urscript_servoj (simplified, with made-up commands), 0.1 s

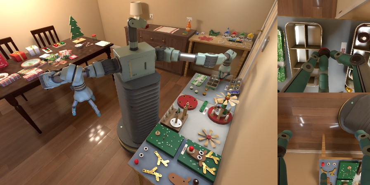R joints 137 83 -107 124 -125 144 77, 304 -417 284, 0 0 -100, 0 100 0, 142, tips 0 -82 147, 71 41 147, -71 41 147. L joints 91 37 101 68 59 87 -69, 271 756 77, -4 10 -99, 48 87 7, 21, tips 0 24 147, 13 -14 156, 10 6 127. Torso joints 299. Base. Camera 936 -360 849, -71 29 -64, 42 90 -6
right: servoj([2.3870, 1.4440, -1.8669, 2.1572, -2.1869, 2.5169, 1.3424])
right: rq_move(0)
right: set_thumb([0.000, -0.082, 0.147])
right: set_index([0.071, 0.041, 0.147])
right: set_middle([-0.071, 0.041, 0.147])
left: servoj([1.5843, 0.6436, 1.7659, 1.1865, 1.0321, 1.5228, -1.1966])
left: rq_move(218)
left: set_thumb([0.000, 0.024, 0.147])
left: set_index([0.013, -0.014, 0.156])
left: set_middle([0.010, 0.006, 0.127])
set_torso([0.299])
set_base([0.000, 0.000, 0.0000])

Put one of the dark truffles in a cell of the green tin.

left: servoj([1.5202, 0.6522, 1.7070, 1.1569, 1.0277, 1.6273, -0.8037])
left: rq_move(222)
left: set_thumb([0.000, 0.023, 0.147])
left: set_index([0.013, -0.013, 0.156])
set_base([0.000, 0.000, 0.0002])
